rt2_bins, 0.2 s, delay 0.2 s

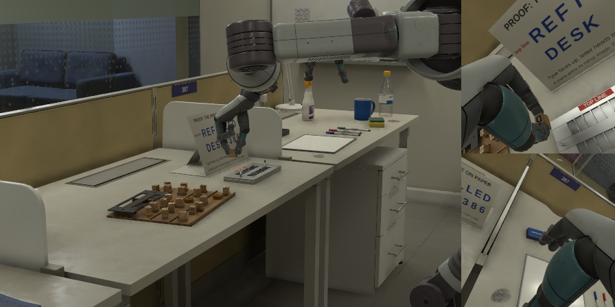R 648 -249 287, 0 0 -100, 100 0 0, 119, tips 21 -14 152, 30 130 154, 6 130 155. L 720 209 102, -13 13 -98, -97 -24 10, 4, tips 23 -41 153, 24 -74 155, 9 -56 79. Base. Camera -602 2032 555, 58 -79 -20, -81 -59 0

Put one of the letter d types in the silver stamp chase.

0 128 128 128 128 128 128 0 128 128 128 128 128 128 128 128 128 128 128 122 129 129 128 255 128 128 128 128 128 128 128 128 128 128 128 128
